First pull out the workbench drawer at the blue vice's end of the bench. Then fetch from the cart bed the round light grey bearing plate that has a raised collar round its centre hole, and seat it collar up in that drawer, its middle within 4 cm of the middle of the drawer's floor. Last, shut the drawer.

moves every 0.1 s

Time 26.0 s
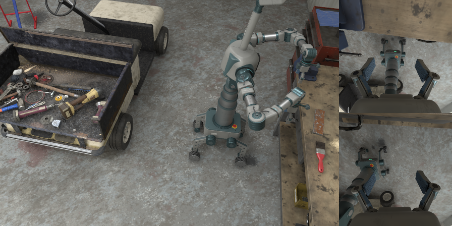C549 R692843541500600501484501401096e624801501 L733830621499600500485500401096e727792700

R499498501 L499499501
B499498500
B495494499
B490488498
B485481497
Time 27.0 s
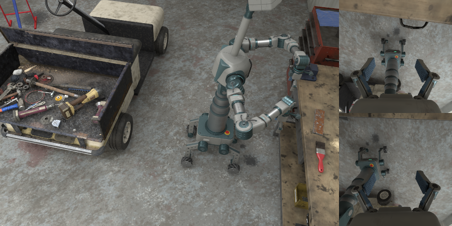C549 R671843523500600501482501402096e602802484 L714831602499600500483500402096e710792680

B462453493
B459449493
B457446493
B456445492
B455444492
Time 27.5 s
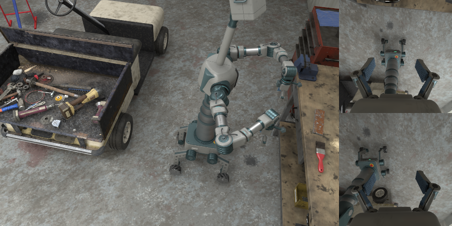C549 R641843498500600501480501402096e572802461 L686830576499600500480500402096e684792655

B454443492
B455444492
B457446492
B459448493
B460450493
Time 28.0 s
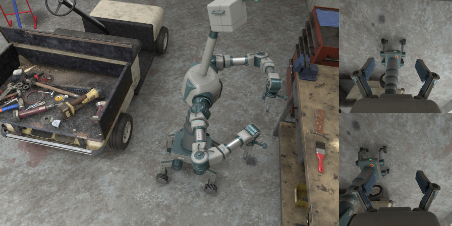C549 R606843469500600501476501403096e539802437 L653831546499600500477500403096e656792627

B462454494
B466457494
B470462494
B473466495
B477472496
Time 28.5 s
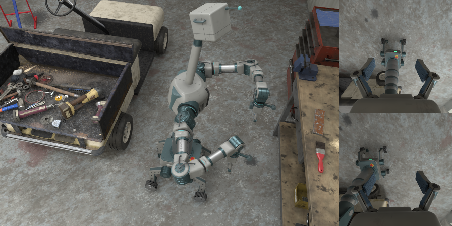C549 R582843451500600501475501403096e513801419 L631831527499600500475500403096e635793608

B483478497
B487484498
B492490499
hold
hold
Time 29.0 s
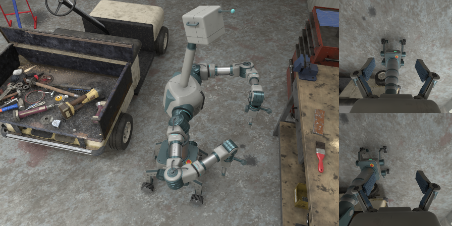C549 R575843446500600501474501403096e505801413 L624830522500600500474500403096e627793602

hold
hold
hold
hold
hold
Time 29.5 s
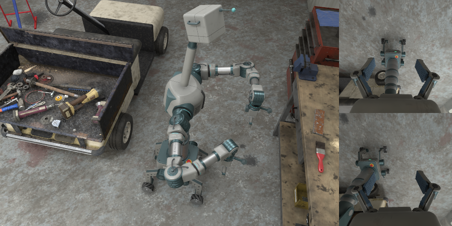C549 R575843447500600501474501403096e504801414 L625830522499600500474500403096e628792601

hold
hold
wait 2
L499499501499499501500
L498502499498497502500
L497505496495494504500e501505502
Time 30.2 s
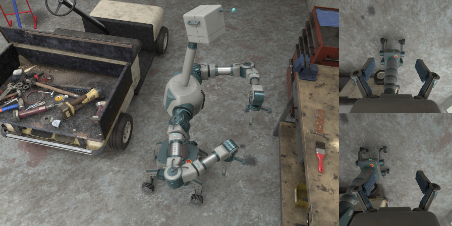C549 R575843446500600501474501403096e504801413 L624831522498600499476498403096e628793601

L497507494493490507500e501503506
L497508492490486509500e502507507
L496509489488483512500e502508511
L496510486487479516500e502511513
L497508484486475519500e502513514
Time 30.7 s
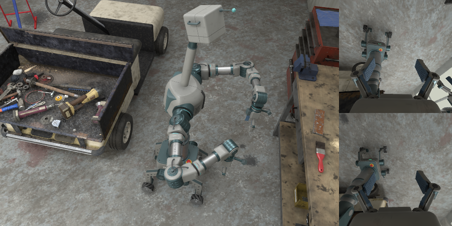C549 R575843446500600501474501403096e504801414 L623836516481596479506479402096e629796607

L499507483485471521500e502516517
L504503482484467524500e501515521
L510501483483464528500e500516523
L518498484483461531500e499517524
L527496488484459534500e498519525
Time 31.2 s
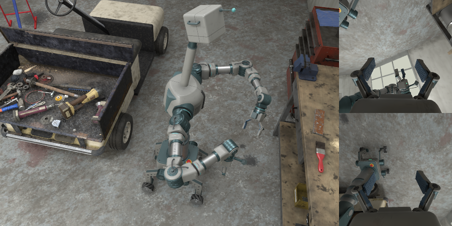C549 R575843447500600501474501403096e504801414 L627839506467571438572476435096e629804619

L536496493484458536500e497519525
L546497500483456538500e495519527
L555499509483455539500e494518526
L562503520482455539500e492518527
L567509531481454539500
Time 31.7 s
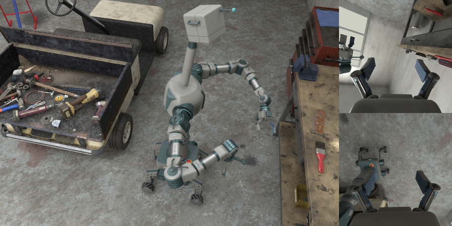C549 R575843447500600501474501403096e504801414 L653839507497532405594533509096e626813634

L569514543481455537500
L567521554481456534500
L563526563481457532500
L556529570481458528500e490511520
L548531574482460524500e490508519
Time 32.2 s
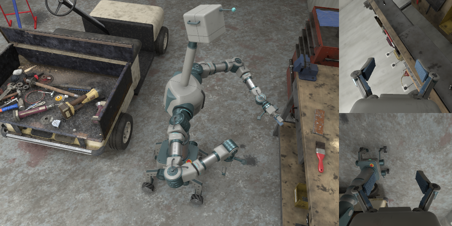C549 R575843447500600501474501403096e504802414 L685849531551518416537584540096e620820648

L539532576483462520500e490508517
L529531575485465517500e490507515
L520527569487469513500e491505513
L514525563489472510500e493505510
L508521553491477507500e494504508
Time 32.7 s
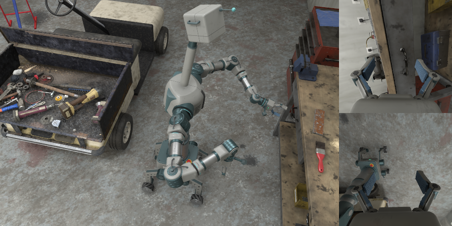C549 R575843447500600501474501403096e504802414 L703867572588523459483597518096e615823657

L504516543493482505500e496503505
L501510531495487504500e497501504
L500505518497492502500
L500501507
hold
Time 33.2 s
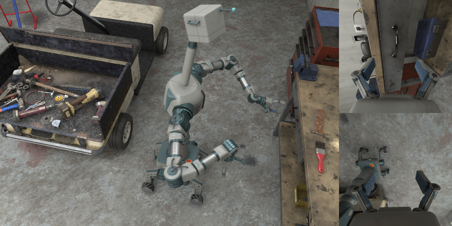C549 R575843447500600501474501403096e504802414 L705873586594526476475597506096e613824659

hold
hold
hold
L499498501
L498497501
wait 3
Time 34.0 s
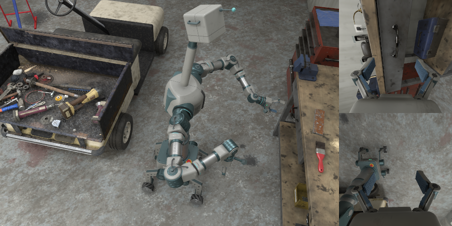C549 R575843447500600501474501403096e504802414 L704872586594526476475597506096e612823659

L510502498500500500460
L521506495500500500460
L527509492500500500460
L530510491500499500460
L531510491
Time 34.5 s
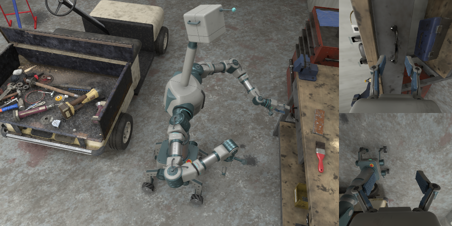C549 R575843447500600501474501403096e504802414 L716876583594526476475597506042e617827651

L530509492e513507467
L526508493501500501500e511506469
L521506494e508507473
L512504497e505506483
Le502503492
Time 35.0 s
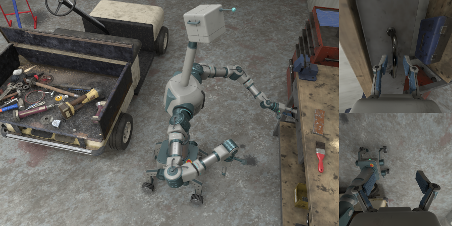C549 R575843446500600501474501403096e504802414 L729881579594527477474596507040e622831638

hold
L499497501500500500460
hold
hold
hold
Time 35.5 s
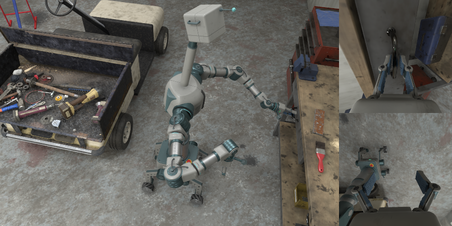C549 R575843446500600501474501403096e504802414 L729881579594527477474596507012e622830637

hold
hold
L496499502
L486499504
L473499508
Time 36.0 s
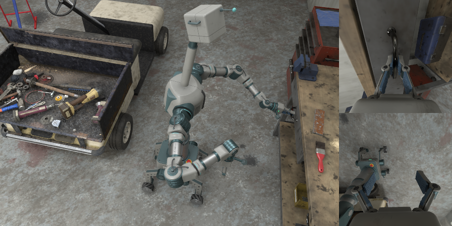C549 R576843446500600501474501403096e504802414 L725881580594527477474596507010e621830640

L459499511500500502500
L450499513501500505500e487488534
L447500514502500510500e487480533
L448500514503500515500e488477529
L448501514504500517500e487477527
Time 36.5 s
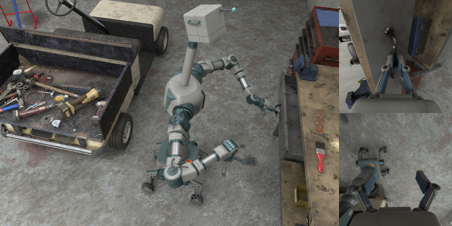C549 R575843447500600501474501403096e504802414 L698881587588542479459591510011e613822659

L447501514504501517500e486479524
L446501515504500517500e485480523
L446502515504500517500e485483520
L446502515504500517500e485485518
L446502515504500517500
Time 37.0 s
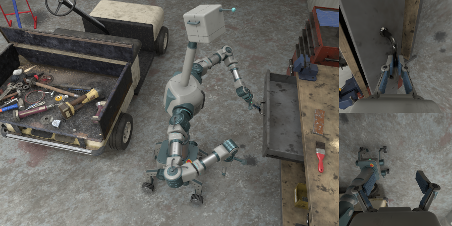C549 R575843446500600501474501403096e504802414 L668882594571568482434573517011e604813672

L447502515504500517500
L452502514504500516500
L463502511503499512500
L476502508502499507519
L489502505501500504500
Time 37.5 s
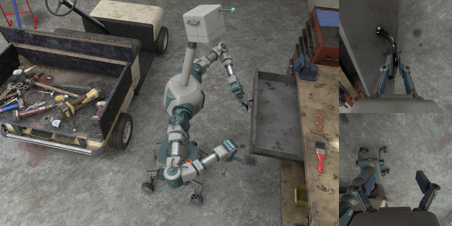C549 R575843447500600501474501403096e504802414 L648883599556581486421558520022e597810679

hold
hold
L498496501
L492488502500500501500
L487479504501499503500
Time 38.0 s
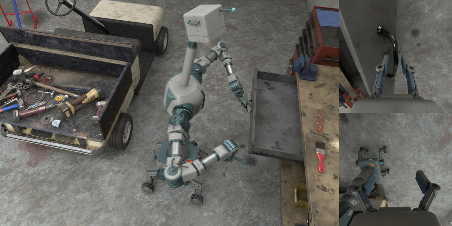C549 R576843447500600501474501403096e504802414 L646880600555583487420556520030e595809680

L484469506500496506500
L486464507500493509500
L494468507499490510500e500486499
L503475506499488511500e507485495
L508478506499487511500
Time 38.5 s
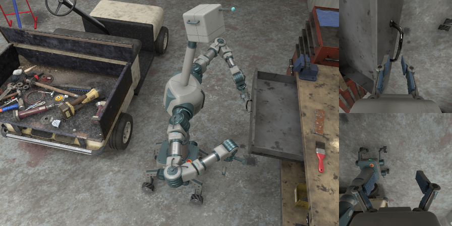C549 R575843447500600501474501403096e504801414 L643864603541591494409542506030e593803682

L508478505499486511500
L507478505499486511500
L507478505499486511500
L508478506498486510500
L508479505498486510500
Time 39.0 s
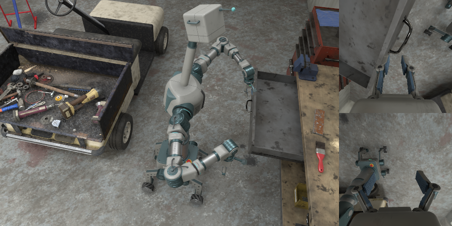C549 R575843447500600501474501403096e504801414 L647854606525597499405524483030e597798678

L507478505499486511500
L507478505499486511500
L507478505499486510500
L507479505499487509500e509488489
L505483505499489508500
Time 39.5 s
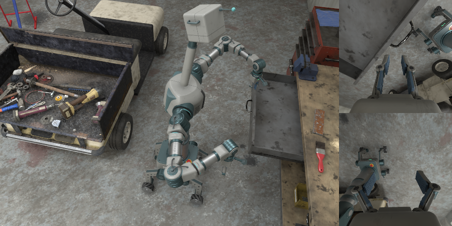C549 R575843447500600501474501403096e504801414 L652843608505600501409505458030e602792673

L503487503499492506500
L501493502
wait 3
L499499500500500500500
hold
hold
L499499501
hold
hold
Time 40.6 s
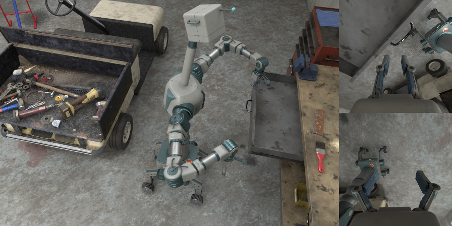C549 R575843447500600501474501403096e504801414 L653840609499600500412500452030e603791671

hold
B499498502
B496494508
B492487517
B487480526
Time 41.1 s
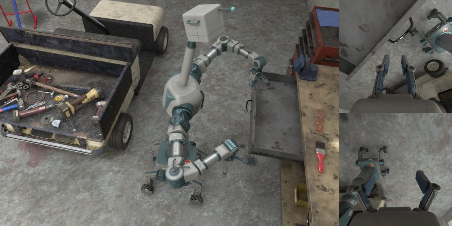C549 R577843447500600500477500403096e505802411 L648841612499600500414499449030e598791672

B483473534
B479467542
B477462550
B474457557
B471452563
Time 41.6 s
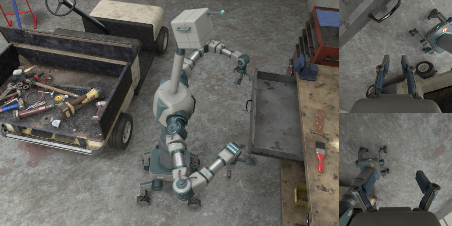C549 R579843442500600501495501400096e514802396 L620840616499600500425499434030e563791667

B468447569
B467444573
B466442575
B465439579
B464438581
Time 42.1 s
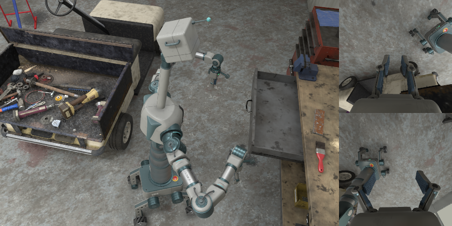C549 R586843436500600500523500403096e536802374 L576840615500600500446499416030e508791649

B465439580
B464438580
B465439578
B466441576
B468445571
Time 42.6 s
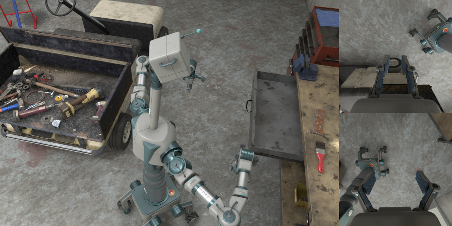C549 R594843432500600500551501414096e565802359 L532840601500600500473500404030e457791613

B470449566
B472454561
B475459555
B478464548
B481469540
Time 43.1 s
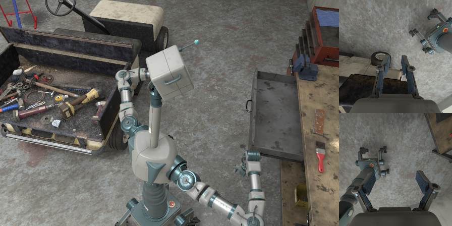C549 R600843431499600501567501426096e588801353 L505840583500600500493500400030e427791578

B484475533
B488482524
B493489515
hold
B497503503
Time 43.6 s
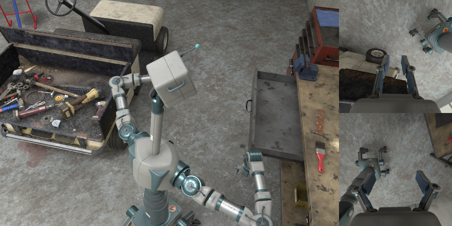C549 R602843431499600501572501431096e597801353 L498840576500600500500500400030e418791563

B492510505
B485516509
B480522514
B474527518
B469532521
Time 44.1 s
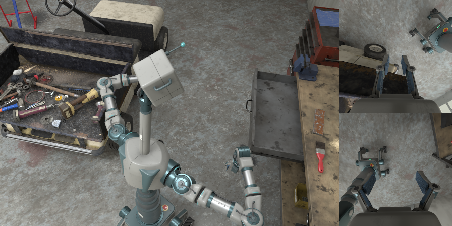C549 R590843436499600500575501434096e588801358 L479840578499600500504500400030e399791561

B464537524
B461541527
B456545530
B454547531
B452549533
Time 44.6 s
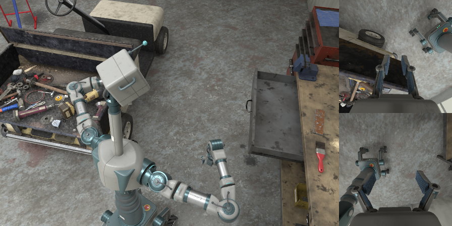C549 R553843448499600500582501443096e563801369 L427840576500600500516500401030e356791551

B451550533
B450550534
B450551534
B452549533
B454547531
